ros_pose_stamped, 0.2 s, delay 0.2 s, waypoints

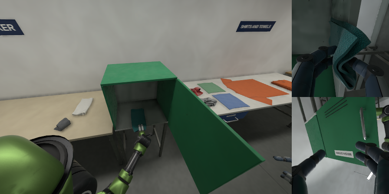R 480 -454 1080, 15 96 -24, -98 18 11, 59, tips 0 -39 146, 12 38 147, -12 37 147. L 614 287 814, 82 53 -21, -17 -11 -98, 5, tips 0 10 143, 12 -13 146, -12 -12 145. Base. Head 22 36. Camera 114 31 1569, 75 30 -59, 37 -93 0
right_pose: {position: {x: 0.4795, y: -0.4539, z: 1.0805}, orientation: {x: -0.477, y: 0.625, z: 0.427, w: 0.447}}
right_gripper: {position: 0.0590}
right_thumb: {thumb_x: 0.0000, thumb_y: -0.0386, thumb_z: 0.1455}
right_index: {index_x: 0.0115, index_y: 0.0375, index_z: 0.1469}
right_middle: {middle_x: -0.0115, middle_y: 0.0375, middle_z: 0.1467}
left_pose: {position: {x: 0.6136, y: 0.2873, z: 0.8139}, orientation: {x: -0.683, y: 0.371, z: -0.301, w: 0.553}}
left_gripper: {position: 0.0047}
left_thumb: {thumb_x: 0.0000, thumb_y: 0.0095, thumb_z: 0.1430}
left_index: {index_x: 0.0115, index_y: -0.0127, index_z: 0.1459}
left_middle: {middle_x: -0.0115, middle_y: -0.0119, middle_z: 0.1453}
base: {forward: 0.0000, left: 0.0000, turn_left: 0.000}
head: {pan: 0.383, tilt: 0.630}

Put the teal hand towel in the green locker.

right_pose: {position: {x: 0.4802, y: -0.4540, z: 1.0799}, orientation: {x: -0.480, y: 0.620, z: 0.432, w: 0.446}}
right_gripper: {position: 0.0596}
right_thumb: {thumb_x: 0.0000, thumb_y: -0.0389, thumb_z: 0.1455}
right_index: {index_x: 0.0115, index_y: 0.0379, index_z: 0.1469}
right_middle: {middle_x: -0.0115, middle_y: 0.0378, middle_z: 0.1467}
left_pose: {position: {x: 0.6112, y: 0.2850, z: 0.8087}, orientation: {x: -0.683, y: 0.372, z: -0.301, w: 0.552}}
left_gripper: {position: 0.0000}
left_thumb: {thumb_x: 0.0000, thumb_y: 0.0007, thumb_z: 0.1395}
left_index: {index_x: 0.0115, index_y: -0.0028, index_z: 0.1420}
left_middle: {middle_x: -0.0115, middle_y: -0.0030, middle_z: 0.1420}
base: {forward: 0.0007, left: -0.0001, turn_left: 0.000}
